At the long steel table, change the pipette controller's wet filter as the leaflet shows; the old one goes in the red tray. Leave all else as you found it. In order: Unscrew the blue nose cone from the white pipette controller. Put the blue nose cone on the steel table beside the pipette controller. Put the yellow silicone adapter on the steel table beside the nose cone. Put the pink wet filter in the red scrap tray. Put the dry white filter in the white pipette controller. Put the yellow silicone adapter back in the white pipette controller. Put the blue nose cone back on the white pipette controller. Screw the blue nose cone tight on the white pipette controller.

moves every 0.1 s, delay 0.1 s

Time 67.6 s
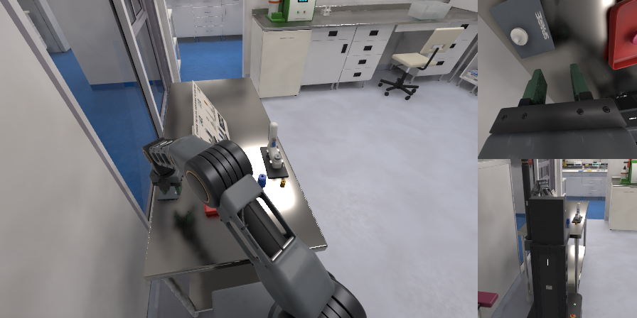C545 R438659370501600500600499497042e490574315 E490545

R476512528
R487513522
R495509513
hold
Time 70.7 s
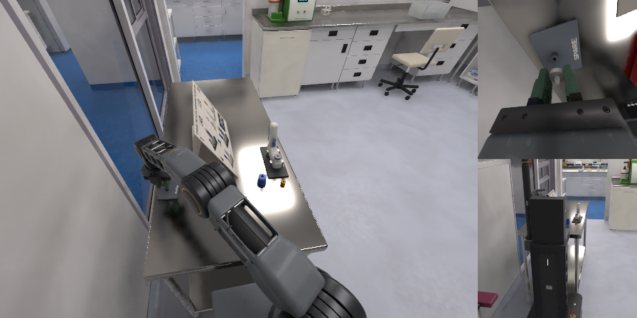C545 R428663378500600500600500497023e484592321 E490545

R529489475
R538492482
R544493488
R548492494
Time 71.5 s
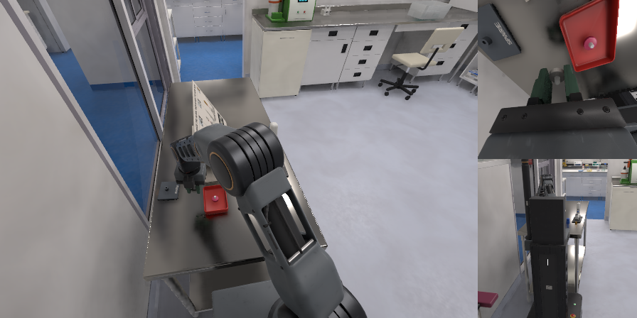C545 R464655368499600500600501497023e503559312 E490545

R552492512
R551492515
R550493518
R550494520
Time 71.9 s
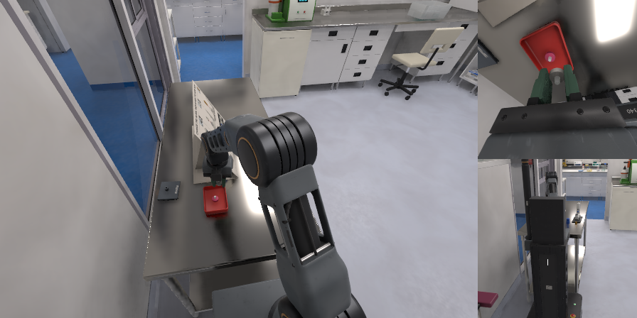C545 R486652374499600500600501497023e514554312 E490545

R549494522
R548494524
R547495526500500499500
R546496528
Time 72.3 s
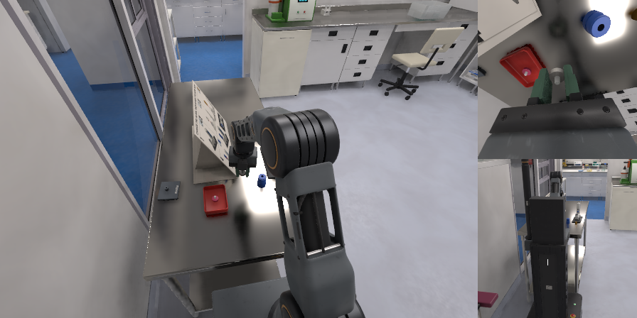C545 R507649383499600500600501497023e523553315 E490545

R544496529
R543497531
R542498533
R540500535
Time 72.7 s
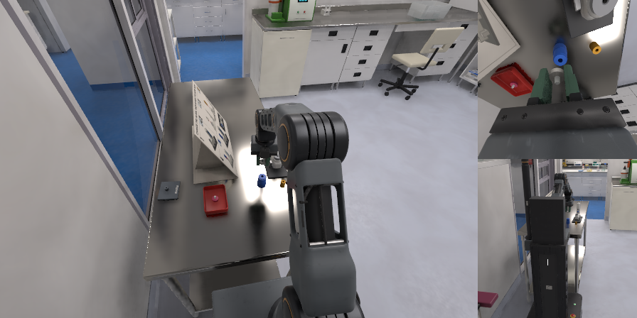C545 R525648396500600500600500497023e531558322 E490545

R537501535
R529504530
R521506523
R511504513
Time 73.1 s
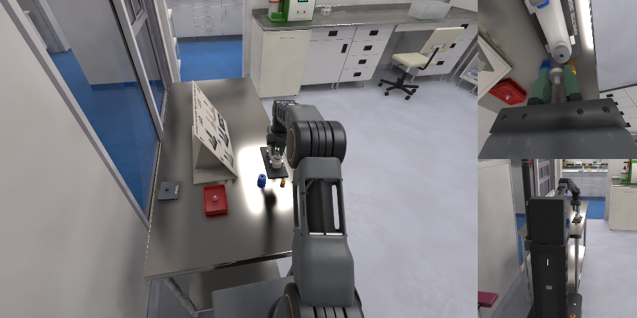C545 R540649410500600500600500497023e537569331 E490545

hold
hold
R499500500
R500502500
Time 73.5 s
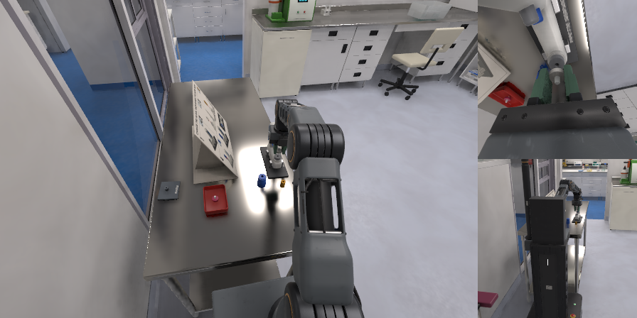C545 R541649413500600500600500497023e539572333 E490545

R500507500
R499512500
R499513500
R500510500
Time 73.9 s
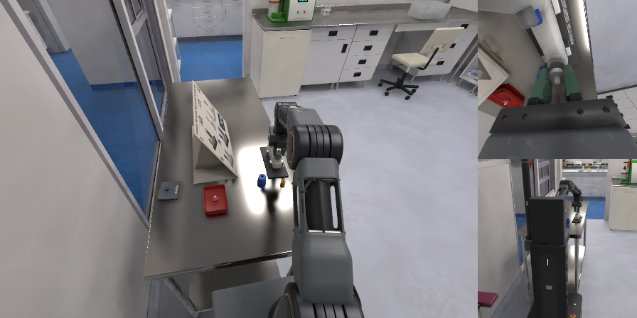C545 R541653413500600500600500497023e539573334 E490545

R500507500
R500506500
R500504500
hold
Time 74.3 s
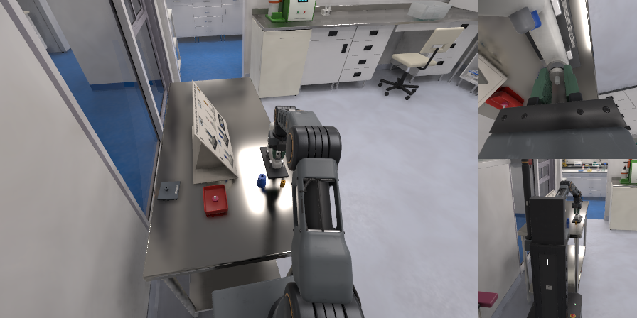C545 R541656413500600500600500497023e539575335 E490545

hold
R500501500500500500515
R500501500500500500513
hold
hold
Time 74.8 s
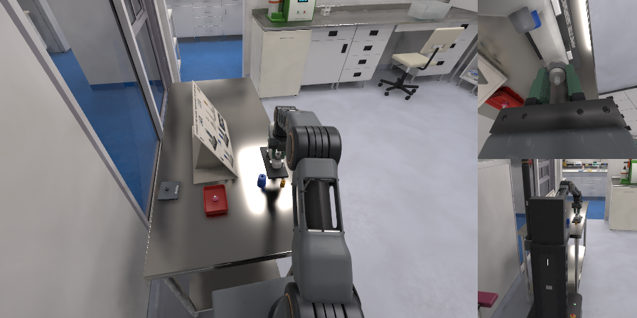C545 R541656413500600500600500497033e539575335 E490545

hold
hold
R500500500
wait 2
R500488500500500500503
R500477497
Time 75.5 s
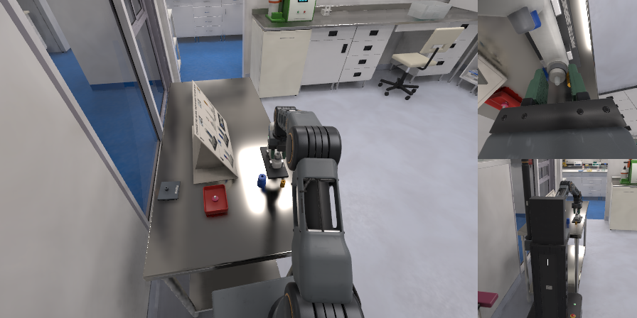C545 R541656412500600500600500497036e539575335 E490545

R503475486
R506483474
R508498465499500500495
R507515461
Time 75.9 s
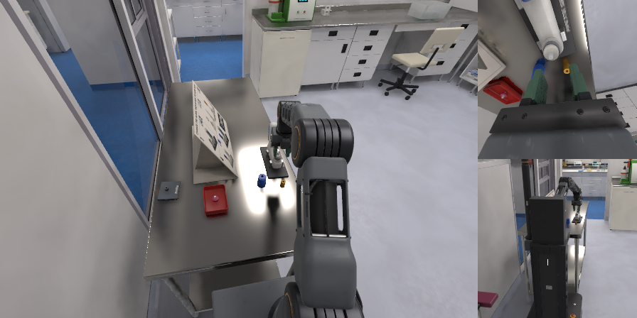C545 R543647405500600501600500497039e539566329 E490545

R506531465
R506539473500500500505
R504538482
R502531490
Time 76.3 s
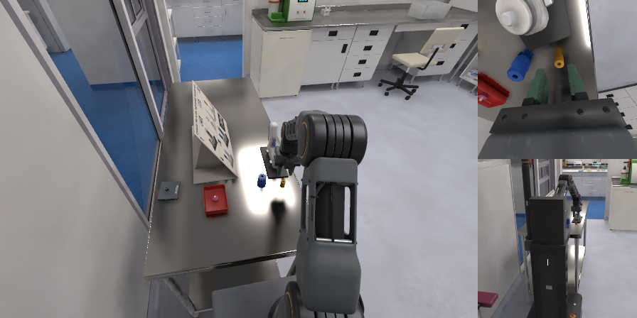C545 R546661391500600500600500497034e540560324 E490545

R500518496
R500506499
hold
hold
hold
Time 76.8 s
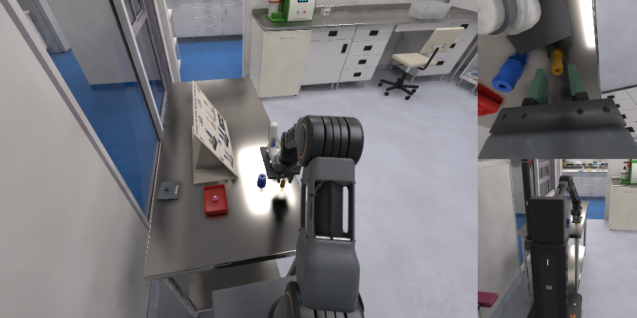C545 R546667389500600500600500497034e541563326 E490545

hold
R500511500
R500521500
R500522500
R500516500
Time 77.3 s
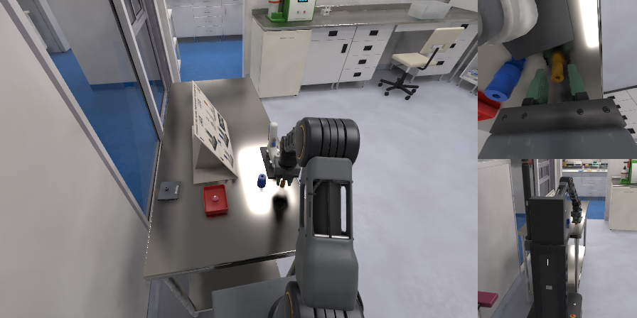C545 R546673389500600500600500497034e541565328 E490545

R500508500
R500503500
hold
hold
R500500500500500500466
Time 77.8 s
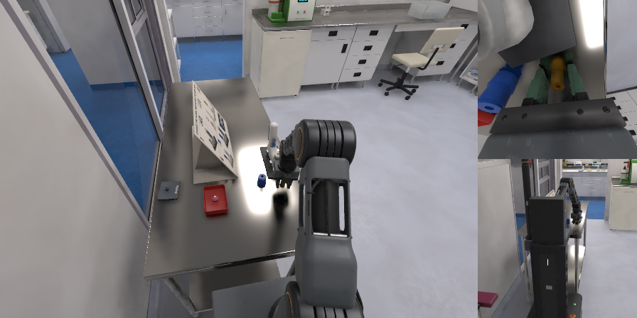C545 R546676389500600500600500497034e541567330 E490545

hold
hold
hold
hold
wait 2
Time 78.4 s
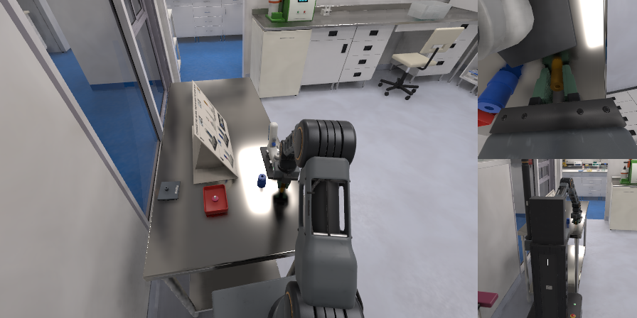C545 R546676389500600500600500497019e541567330 E490545

hold
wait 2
R499485502
R499470506
R498459512
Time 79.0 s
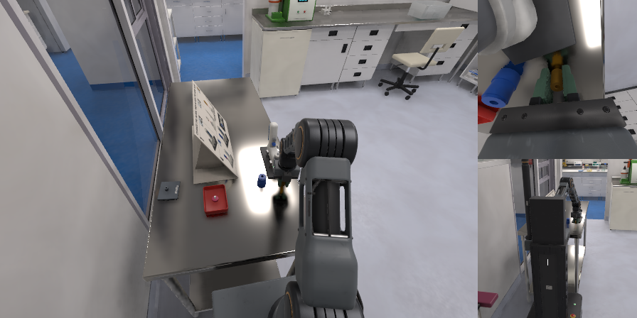C545 R546672390500600500600500497019e541566329 E490545

R497455517
R496455522
R495457525
R494463531
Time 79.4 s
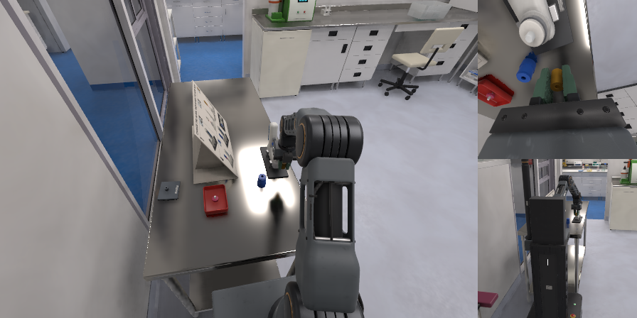C545 R544653398500600500600500497019e540562325 E490545

R493472534
R494489530
R496504522
R498507511
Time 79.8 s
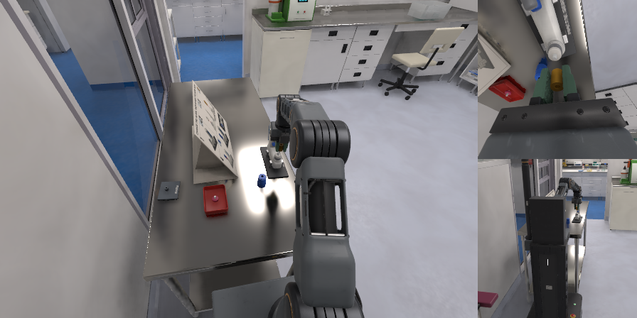C545 R542644411500600499600500497019e539568330 E490545

R499503504
hold
hold
R500509500
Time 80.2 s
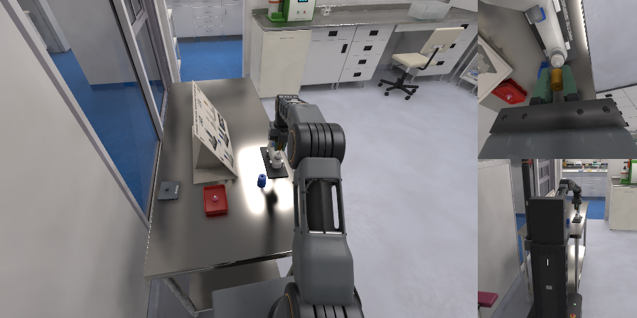C545 R541645413500600500600500497019e538571333 E490545

R500516500
R500516500
R500510500
R500508500
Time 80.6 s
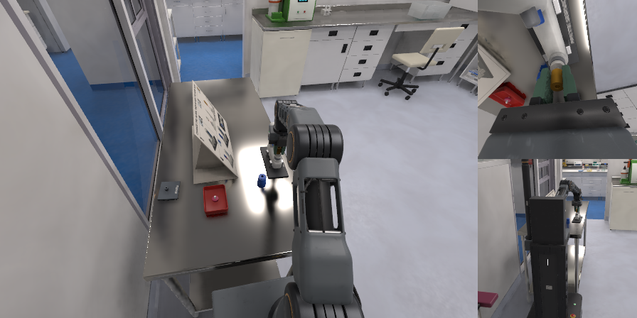C545 R541651413500600500600500497019e538573334 E490545

R500508500
R500505500
hold
hold
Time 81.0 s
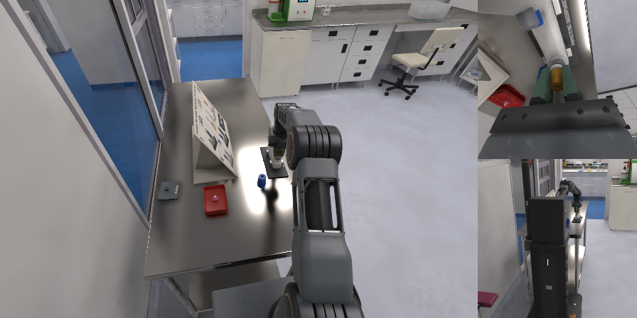C545 R541653413500600500600500497019e538574334 E490545

R500502500500500500515
R500502500500500500511
hold
hold
hold
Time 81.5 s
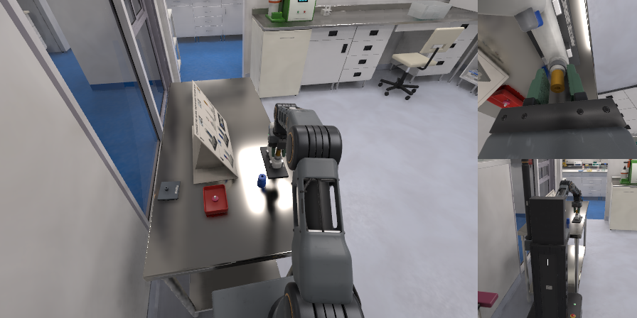C545 R541654413500600500600500497034e538574334 E490545

hold
R500499500
hold
hold
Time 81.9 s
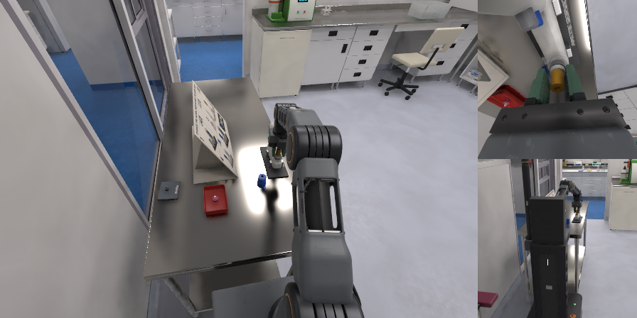C545 R541653413500600500600500497030e538574334 E490545

hold
R500487500500500500518
R499474498
R492472490
R484480480
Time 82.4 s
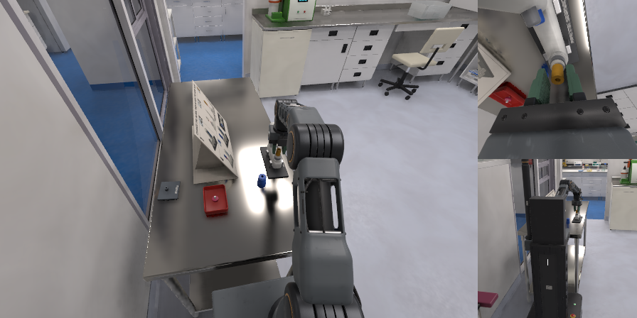C545 R541648412500600500600500497030e538571333 E490545

R476495471
R471510465
R472525465
R476534471
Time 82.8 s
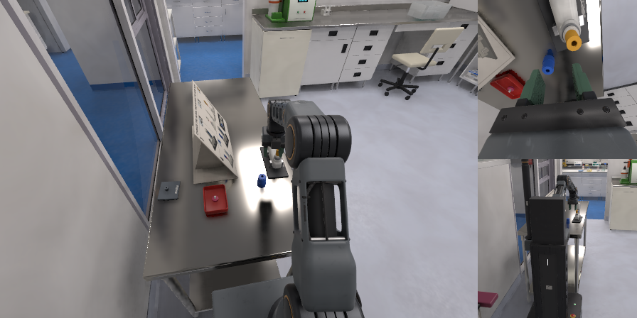C545 R532645401500600500600500497048e534561324 E490545

R484537481
R492533489
R497519495
R499506499
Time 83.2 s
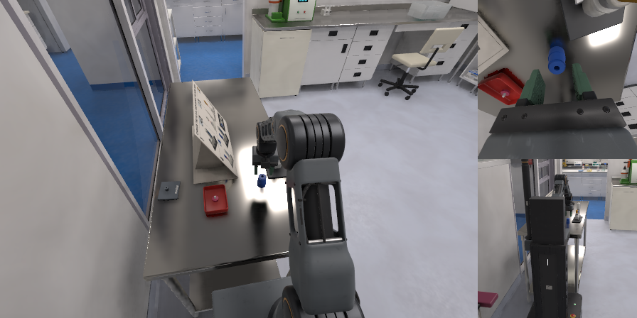C545 R524660391500600500600500497048e531561324 E490545

hold
hold
R500511500
R500522499
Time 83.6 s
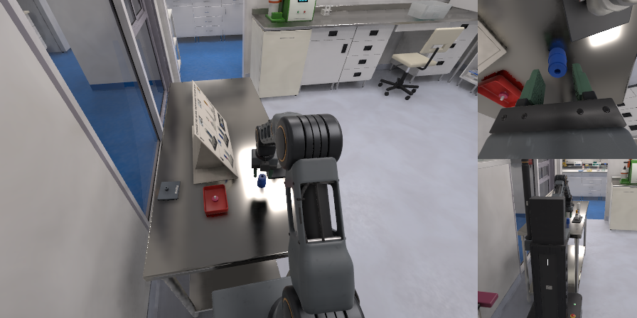C545 R524662391500600500600500497048e531561325 E490545

R500524500
R500518500
R500509500
hold
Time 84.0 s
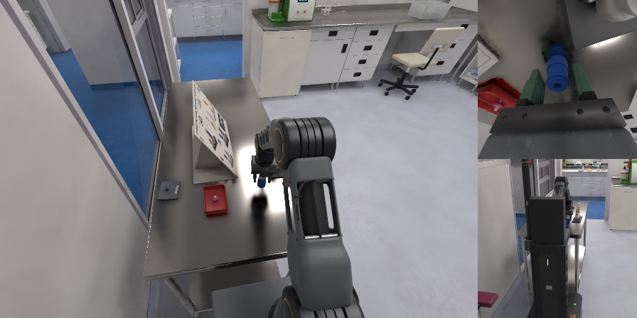C545 R524670391500600500600500497048e530565328 E490545

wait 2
R500500500500500500460
R500500500500500500460
R500500500500500500460
R501500500500500500460
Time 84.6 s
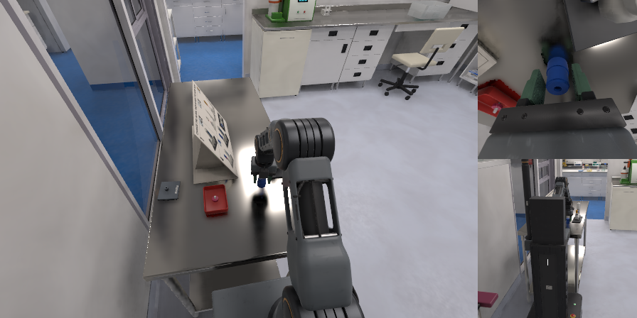C545 R524671391500600500600500497042e530566328 E490545

hold
R500500500
hold
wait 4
R500487501
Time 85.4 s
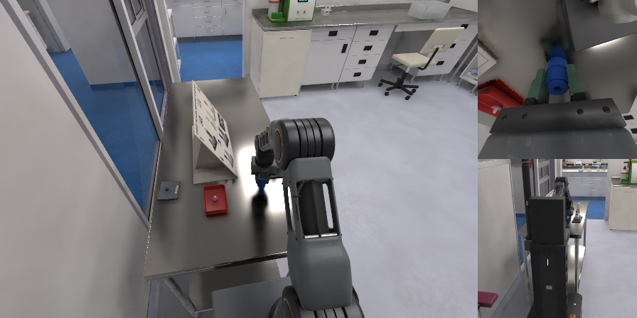C545 R524671391500600500600500497031e530566329 E490545

R500472504
R501461509
R503458515
R505458519
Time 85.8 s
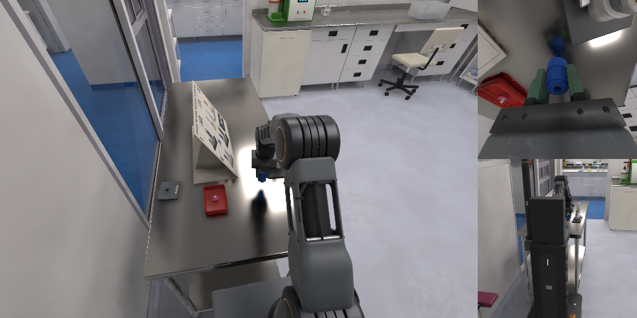C545 R524661393500600500600500497031e531562325 E490545

R507458521
R511461523
R516464525
R524472525
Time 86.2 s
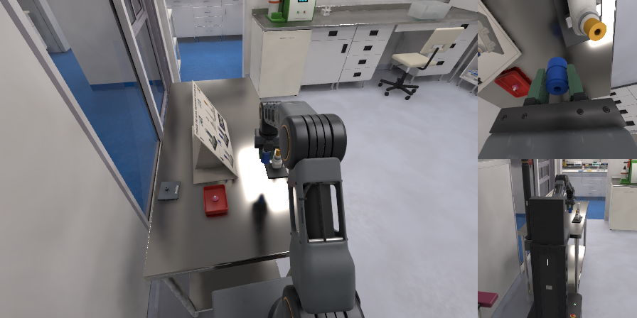C545 R527643402500600500600500497031e533561325 E490545

R529482523
R528497517
R522507510
R512507504
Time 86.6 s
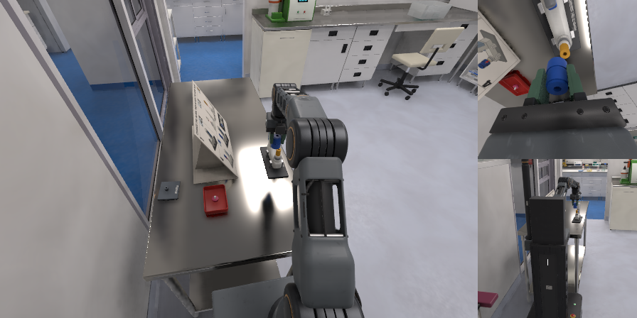C545 R538635412500600500600500497031e537567330 E490545

hold
R500501500
hold
hold
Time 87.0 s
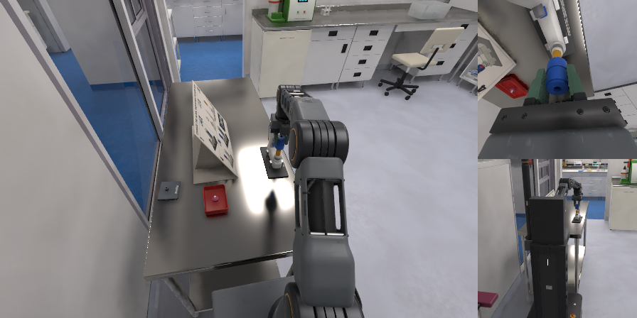C545 R541637413500600500600500497031e539569331 E490545

hold
R500511500
R500522500
R500526500
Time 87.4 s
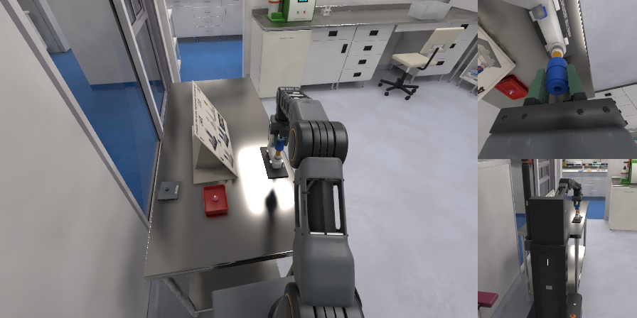C545 R541640413500600500600500497031e538569331 E490545

R500521500
R500516500
R500512500
R500510500
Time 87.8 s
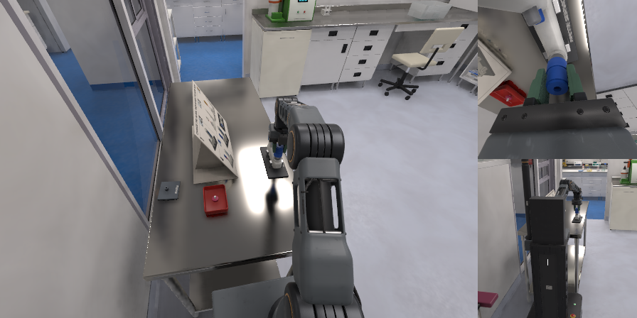C545 R541648413500600500600500497031e539572333 E490545

R500509500
hold
hold
R500501500500523500500
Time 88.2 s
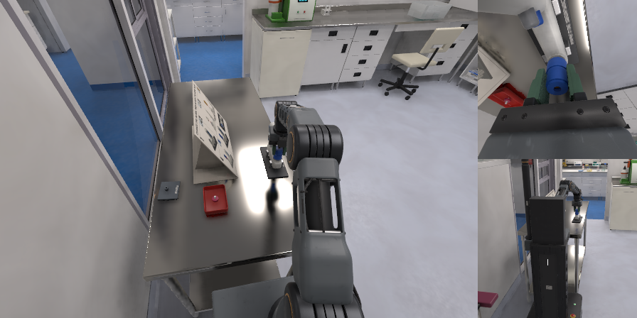C545 R541651413500600500600500497031e539573334 E490545

R500501500500546500500
R500502500500556500500
R500502500500557500500
R500502500501556500500
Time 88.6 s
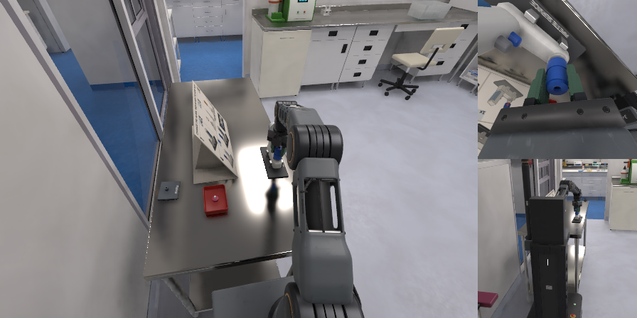C545 R541651413500600500578500438031e539573334 E490545

R500502500501556500500
R500502500500556500500
R500502500500557500500
R500502500501557500500
